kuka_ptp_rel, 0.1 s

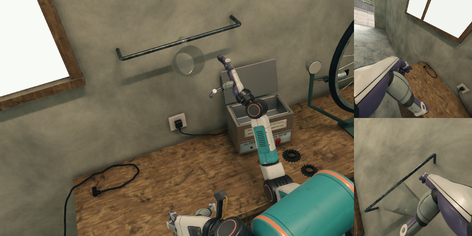R joints 39 30 38 98 50 -34 33, 554 -581 478, 96 24 17, 11 -82 56, 93, tips 15 -37 105, 21 130 99, 4 132 103, -12 133 100, -32 124 77. L joints 102 30 -48 141 71 -111 153, 368 0 450, 38 -74 -56, -84 -53 13, 93, tips 15 10 122, 21 -103 119, 4 -105 123, -13 -106 119, -28 -101 98. Torso joints 413. Camera 42 441 1220, 45 -63 -63, -87 -46 -16

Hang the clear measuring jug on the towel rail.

R: PTP_REL {A1 -1.42, A2 -1.16, A3 0.92, A4 2.43, A5 -0.54, A6 -0.67, A7 0.64}
